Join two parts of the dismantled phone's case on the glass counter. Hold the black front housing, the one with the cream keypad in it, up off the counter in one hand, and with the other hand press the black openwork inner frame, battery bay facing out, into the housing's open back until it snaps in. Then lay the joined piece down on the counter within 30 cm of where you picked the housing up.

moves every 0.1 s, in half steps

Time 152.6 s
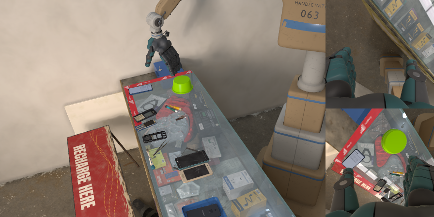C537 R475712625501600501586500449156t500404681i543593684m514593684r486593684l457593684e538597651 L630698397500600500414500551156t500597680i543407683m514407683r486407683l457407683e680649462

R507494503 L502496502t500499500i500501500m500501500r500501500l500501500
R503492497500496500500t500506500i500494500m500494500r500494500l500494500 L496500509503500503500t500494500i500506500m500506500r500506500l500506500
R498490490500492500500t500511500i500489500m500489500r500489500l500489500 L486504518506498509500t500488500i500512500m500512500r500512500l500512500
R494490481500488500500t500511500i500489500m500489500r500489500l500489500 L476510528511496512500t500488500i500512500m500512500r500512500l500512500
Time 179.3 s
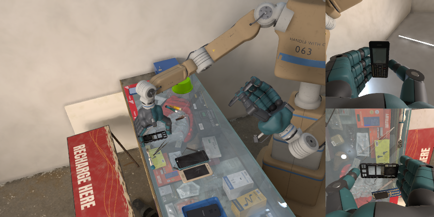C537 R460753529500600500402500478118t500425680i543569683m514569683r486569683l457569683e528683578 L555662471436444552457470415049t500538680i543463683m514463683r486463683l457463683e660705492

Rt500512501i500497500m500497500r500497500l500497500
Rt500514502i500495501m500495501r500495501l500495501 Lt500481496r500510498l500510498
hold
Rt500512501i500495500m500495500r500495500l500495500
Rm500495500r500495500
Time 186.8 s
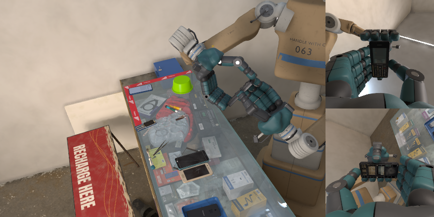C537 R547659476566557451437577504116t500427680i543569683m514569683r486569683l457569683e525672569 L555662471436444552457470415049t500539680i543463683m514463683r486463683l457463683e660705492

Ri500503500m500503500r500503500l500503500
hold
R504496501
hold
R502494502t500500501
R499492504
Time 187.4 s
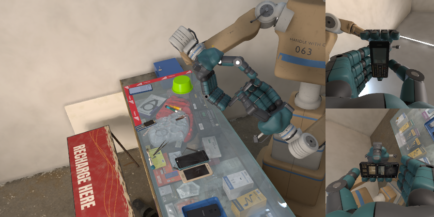C537 R547659475566557451437577504121t500425680i543571683m514571683r486571683l457571683e525672569 L555662471436444552457470415049t500539680i543463683m514463683r486463683l457463683e660705492

R497490507502500498500t500507500i500494500m500494500r500494500l500494500
R497490507t500512500i500489500m500489500r500489500l500489500
Ri500488500m500488500r500488500l500488500
R503494503t500502500i500499500m500499500r500499500l500499500
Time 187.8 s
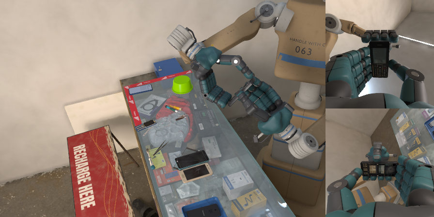C537 R546658476567557452438578505102t500434680i543561683m514561683r486561683l457561683e525671569 L555662471436444552457470415049t500539680i543463683m514463683r486463683l457463683e660705492

R504496501t500506500i500498500m500498500r500498500l500498500
R506498501t500502500i500498500m500498500r500498500l500498500
R508500498t500505500i500495500m500495500r500495500l500495500
R510502498t500502500i500499500m500499500r500499500l500499500
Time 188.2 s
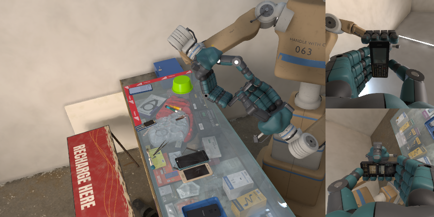C537 R547658476567557452438578505098t500436680i543560683m514560683r486560683l457560683e525671569 L555662471435444552457470415049t500539680i543463683m514463683r486463683l457463683e660705492

R510502498t500511500i500496500m500496500r500496500l500496500
R510500498t500519499i500493500m500493500r500493500l500493500
R508500498t500520499i500492500m500492500r500492500l500492500
R508500500t500515499i500493500m500493500r500493500l500493500
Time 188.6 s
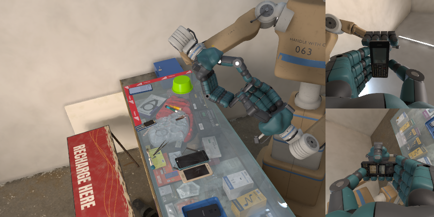C537 R547658476567557452438578505084t500445680i543556683m514556683r486556683l457555683e525672568 L555662471435444552457471415049t500539680i543463683m514463683r486463683l457463683e661705492

Rt500509500i500494500m500494500r500494500l500494500
Rt500506500i500495500m500495500r500495500l500495500
Rt500504500i500496500m500496500r500496500l500496500
R504498501t500502500i500498500m500498500r500498500l500498500
R503496503t500501500
R501492504t500498500i500501500m500501500r500501500l500501500
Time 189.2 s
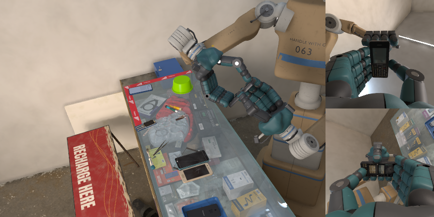C537 R547658476567557452438578505083t500445680i543554684m514554684r486554683l457554684e525672569 L555662471435444552457470415049t500539680i543463683m514463683r486463683l457463683e661705492

R499492506t500488501i500510501m500510501r500510501l500510501
Rt500478501i500518500m500514500r500514500l500518500
Rt500476500i500519500m500522500r500522500l500519500
R506498499i500516499l500516499
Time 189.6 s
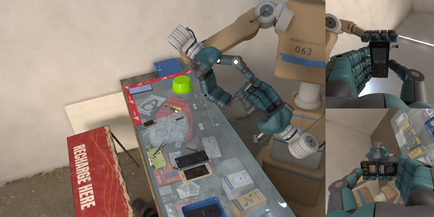C537 R546658476567557452438578505105t500434681i543565684m514565684r486565684l457565684e524671569 L555662471436444552457470415049t500539680i543463683m514463683r486463683l457463683e660705492

R509500496
R513502495
R513504495
R513506495
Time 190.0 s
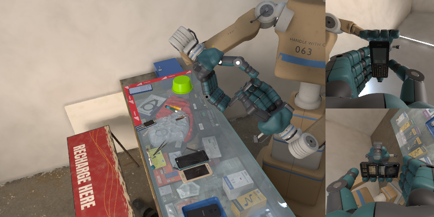C537 R548659475567557452438578505131t500421681i543577684m514577684r486577684l457577684e525672568 L555662471436444552457470415049t500539680i543463683m514463683r486463683l457463683e660705492

R513506495
R512502497
hold
hold
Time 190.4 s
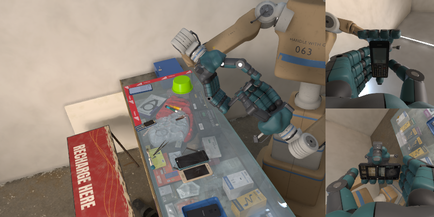C537 R550660474567557452438578505131t500420680i543577684m514577684r486577684l457577684e526674567 L555662471436444552457470415049t500539680i543463683m514463683r486463683l457463683e660705492

Rt500502500i500498500m500498500r500498500l500498500
Rt500508500i500492500m500492500r500492500l500492500
Rt500502500i500500499m500500499r500500499l500499500
Rt500506501i500498500m500498500r500498500l500498500
Rt500513502i500495501m500495501r500495501l500495501
Rt500521501i500491501m500491501r500491501l500491501
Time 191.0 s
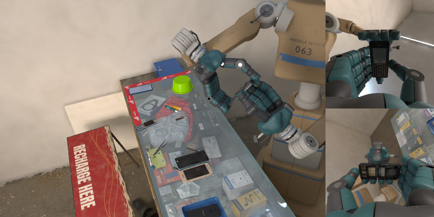C537 R550660474567557452438578505121t500426681i543573684m514573684r486573684l457573684e526674567 L555662471435444552457470415049t500539680i543463683m514463683r486463683l457463683e660705492

Rt500520501
Ri500492501m500492501r500492501l500492501
Rt500518501
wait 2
R502498502 Lt500490498i500505499m500505499r500505499l500505499
Lt500499500i500500499m500500499r500500499l500500499
Lt500501500i500499500m500499500r500499500l500499500
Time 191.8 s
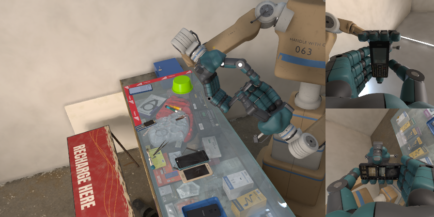C537 R550660474567557452438578505118t500428681i543571684m514571684r486571684l457571684e526674567 L555662471435444552457470415051t500540680i543463683m514463683r486463683l457463683e660705492

Lt500501500i500498500m500498500r500498500l500498500
Lt500502500i500498500m500498500r500498500l500498500
Lt500503500i500497500m500497500r500497500l500497500
Lt500508500i500493500m500493500r500493500l500493500
Lt500508500i500494500m500494500r500494500l500494500
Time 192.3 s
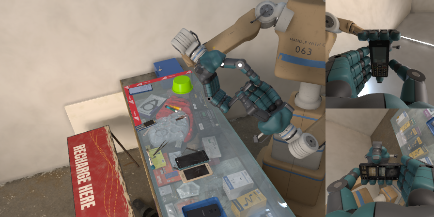C537 R550661474567557452438578505118t500428681i543572684m514572684r486572684l457571684e526674567 L555661471436444552457470415058t500543680i543459683m514459683r486459683l457459683e660705492

Lt500506500
hold
hold
hold
R499492504 L506498501
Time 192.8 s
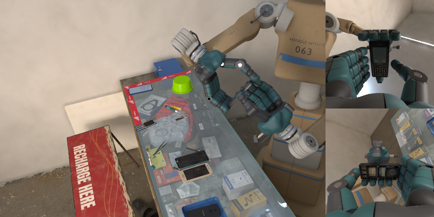C537 R550660474567557452438578505118t500428681i543572684m514572684r486572684l457571684e526674567 L555662471436444552457470415067t500548680i543455683m514455683r486455683l457455683e660705492

R490484510 L512502497
R478476521 L519508492
R466470530502502500500 L522512489
R454478541506508499500 L526514486
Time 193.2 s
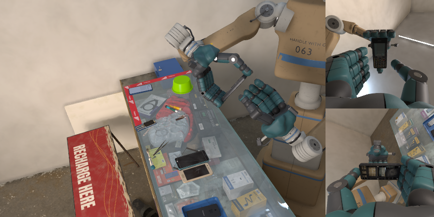C537 R543656479566557452438578507118t500428681i543572684m514572684r486572684l457571684e523669571 L558664469435444552457470415067t500548680i543455683m514455683r486455683l457455683e662706491

R445494554510518498500 L529516483
R442512559514526497500 L529518483
R444524560518532496500 L527516484
R449532557518532496500 L526514486
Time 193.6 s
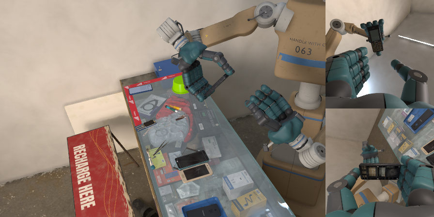C537 R530660491557561446444578528118t500428681i543572684m514572684r486572684l457571684e519664589 L563669465435444552457470415067t500548680i543455683m514455683r486455683l457455683e666707489

R452536552518532496500 L524512486
R454538551518532498500 L518508490
R454538551520532497500 L515504493
R453538554520532497500 L512502497
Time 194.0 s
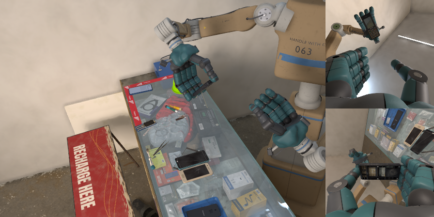C537 R519669502546568442455574551118t500428681i543572684m514572684r486572684l457571684e520657609 L566671462436444552457470415067t500548680i543455683m514455683r486455683l457455683e668707487

R453538554518534496500
R453538554518534496500
R455538553520532497500
R454536551520532497500
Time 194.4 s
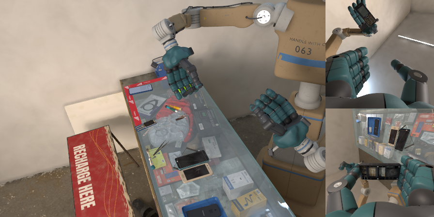C537 R508678513533574442473566570118t500428681i543572684m514572684r486572684l457571684e523646623 L566671462436444552457470415067t500548680i543455683m514455683r486455683l457455683e668707487

R455536553518532498500
R455536555518532498500
R455536555520532497500
R455536555520532497500
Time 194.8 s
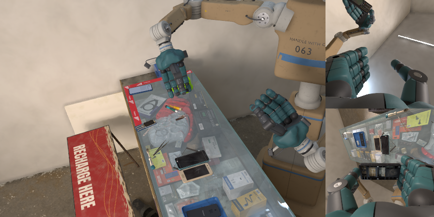C537 R497688524522581446494556582118t500428681i543572684m514572684r486572684l457571684e526636630 L567671462436444552457470415067t500548680i543455683m514455683r486455683l457455683e668707487

R457536553518532498500
R457536555518534498500
R457534555520534497500
R457534555520532497500
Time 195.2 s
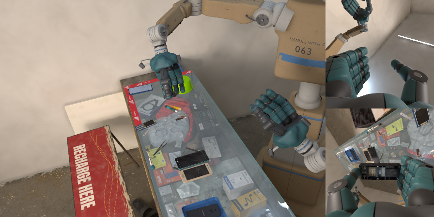C537 R486697535512588454517544588118t500428681i543572684m514572684r486572684l457571684e528632633 L567671462436444552457470415067t500548680i543455683m514455683r486455683l457455683e668707487

R457536553520532497500
R455538553520532497500
R454536551518532498500
R456536551518532498500
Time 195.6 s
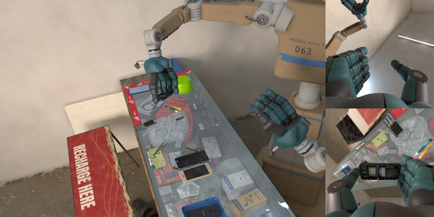C537 R474706546505593464539531587118t500428681i543572684m514572684r486572684l457571684e527639633 L566671462435444552457470415067t500548680i543455683m514455683r486455683l457455683e668707487

R456538551520534497500 L504496501
R456536549520534497500
R454536550518532498500
R452538550518532498500
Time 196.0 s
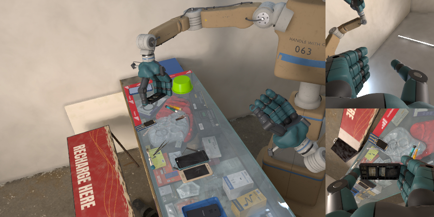C537 R463715557500597477561518578118t500428681i543572684m514572684r486572684l457571684e525650629 L566671462435444552457470415067t500548680i543455683m514455683r486455683l457455683e668707487

R452540550520534497500
R453542548520532497500
R455546547520532499500
R457552545518532500500
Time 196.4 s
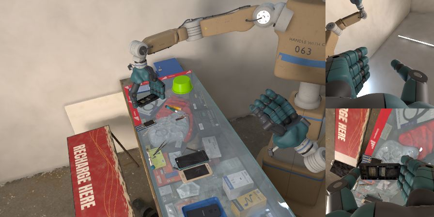C537 R452725568499600491578506562118t500428681i543572684m514572684r486572684l457571684e524661620 L566671462435444552457470415067t500548680i543455683m514455683r486455683l457455683e668707487

R460558540516528498500
R470564531514522499500
R484564520511514502500
R494558510507508503500
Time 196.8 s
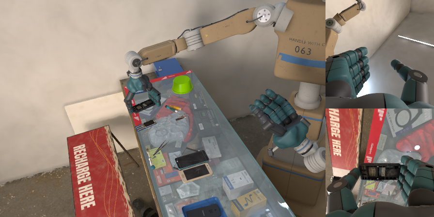C537 R446738574501600499586500550118t500428681i543572684m514572684r486572684l457571684e523669607 L566671462435444552457471415067t500548680i543455683m514455683r486455683l457455683e668707487

R501550504
R506540499
R506528499
R506514499
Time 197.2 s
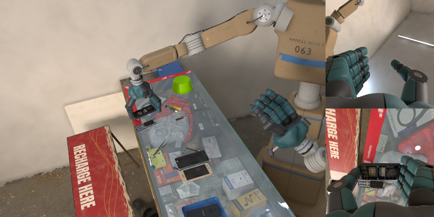C537 R445749574500600500587499549118t500428681i543572684m514572684r486572684l457571684e523673603 L566671462435444552457470415067t500548680i543455683m514455683r486455683l457455683e668707487

R506502501
hold
hold
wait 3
R506492501
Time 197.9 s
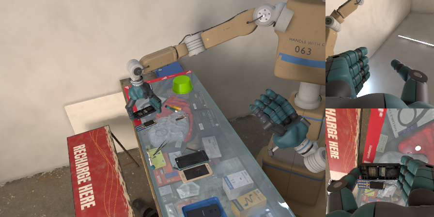C537 R445749574500600501587500549118t500428681i543572684m514572684r486572684l457571684e524674603 L566671462436444552457470415067t500548680i543455683m514455683r486455683l457455683e668707487

hold
hold
hold
R505496503
R506500501
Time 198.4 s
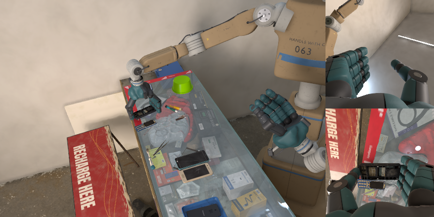C537 R445750574500600501587500549118t500428681i543572684m514572684r486572684l457571684e523674603 L566671462436444552457470415067t500548680i543455683m514455683r486455683l457455683e668707487

R506502501
R507504503
R507504503
R507504503500502500500
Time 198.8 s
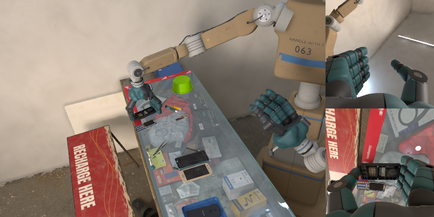C537 R445752574500600501587500549118t500428681i543572684m514572684r486572684l457571684e524674602 L566671462436444552457470415067t500548680i543455683m514455683r486455683l457455683e668707487

R507504503
R506502501
R507502503
R507500503
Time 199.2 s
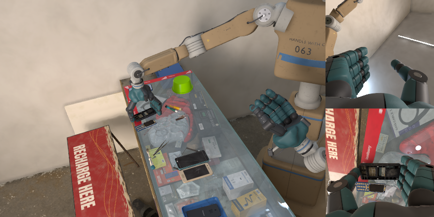C537 R445753574500600501587499549118t500428681i543572684m514572684r486572684l457571684e524675601 L566671462436444552457470415067t500548680i543455683m514455683r486455683l457455683e668707487

R507500503
R507494503
hold
hold
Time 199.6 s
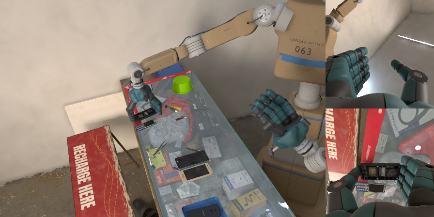C537 R445753574501600501587499549118t500428681i543572684m514572684r486572684l457572684e524675601 L566671462436444552457470415067t500548680i543455683m514455683r486455683l457455683e668707487

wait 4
Rt500514501i500494500m500494500r500494500l500494500
Rt500505500i500498500m500498500r500498500l500498500
Rt500499500i500501500m500501500r500501500l500501500
Rt500499500i500501500m500501500r500501500l500501500
Rt500498500i500502500m500502500r500502500l500502500
Rt500498500i500502500m500503500r500503500l500502500
Rt500497500i500503500m500504500r500504500l500504500
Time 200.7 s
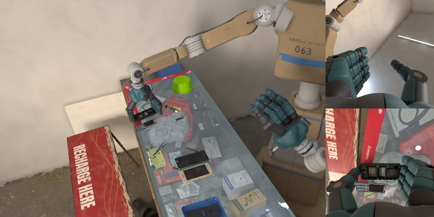C537 R445753574500600501587499549123t500425680i543574684m514574684r486574684l457574684e524675601 L566671462436444552457470415067t500548680i543455683m514455683r486455683l457455683e668707487

Rt500497500
Rm500501500r500502500
Rr500500501l500501500
Rt500498500r500500501
R507482503t500498500r500501500
